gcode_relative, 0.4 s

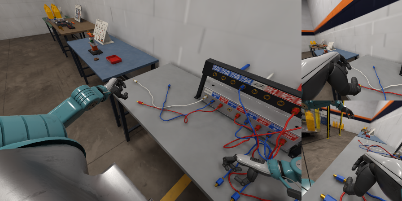R 457 -63 876, -44 20 -88, 26 96 9, 14, tips 17 26 106, 17 68 108, 6 43 74. L 394 475 1063, 67 -21 -71, -52 -81 -25, 17, tips 17 -25 106, 17 -70 107, 6 -44 74. Base. Head 42 42. Camera 106 56 1449, 55 50 -67, 67 -74 0

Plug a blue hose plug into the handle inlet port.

T1 G91 G1 X-1.2 Y1.3 Z-10.4 A0.0 B0.1 C0.0 S13.9
T2 G91 G1 X0.0 Y0.0 Z0.0 A0.0 B0.0 C0.0 S16.6
